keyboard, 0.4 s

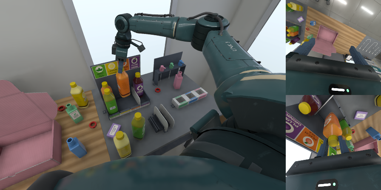R -113 340 518, -21 98 -1, 3 0 -100, 32. L -480 -38 4, 0 100 0, -81 0 -59, 110. Base. Head -36 46. Camera 626, 0 72 70, 100 0 0

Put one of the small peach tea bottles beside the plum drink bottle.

R> d6 r17 w14 e27 x31
